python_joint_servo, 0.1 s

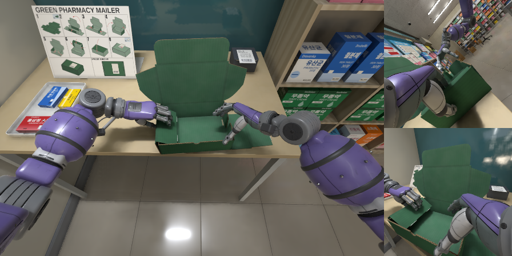R joints 31 40 -24 112 59 -45 26, 471 -97 101, 0 62 -78, 97 19 15, 92, tips 15 -7 124, 21 98 126, 4 101 126, -12 98 122. L joints 50 29 -26 72 101 -72 -93, 511 107 59, 18 -47 -87, 4 88 -47, 40, tips 15 -19 124, 20 -75 125, 4 -75 125, -13 -69 122. Torso joints 467. Base. Head 0 54. Camera 143 -1 545, 59 0 -81, 0 -100 0
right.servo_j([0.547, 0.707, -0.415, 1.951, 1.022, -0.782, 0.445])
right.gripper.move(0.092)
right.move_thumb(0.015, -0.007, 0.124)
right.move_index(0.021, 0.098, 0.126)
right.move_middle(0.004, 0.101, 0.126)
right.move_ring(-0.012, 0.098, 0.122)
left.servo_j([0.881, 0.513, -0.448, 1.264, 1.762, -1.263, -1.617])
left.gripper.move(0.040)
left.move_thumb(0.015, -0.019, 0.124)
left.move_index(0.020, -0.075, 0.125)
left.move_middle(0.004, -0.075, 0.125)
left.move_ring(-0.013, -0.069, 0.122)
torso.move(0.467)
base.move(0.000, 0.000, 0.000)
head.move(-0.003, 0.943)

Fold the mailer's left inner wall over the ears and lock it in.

right.servo_j([0.738, 0.723, -0.544, 1.849, 1.196, -0.854, 0.125])
right.gripper.move(0.076)
right.move_thumb(0.015, 0.001, 0.125)
right.move_index(0.021, 0.089, 0.126)
right.move_middle(0.004, 0.090, 0.126)
right.move_ring(-0.012, 0.091, 0.122)
left.servo_j([0.882, 0.512, -0.448, 1.262, 1.761, -1.263, -1.618])
left.move_thumb(0.015, -0.020, 0.124)
left.move_index(0.021, -0.073, 0.125)
left.move_ring(-0.013, -0.070, 0.122)
head.move(-0.001, 0.943)
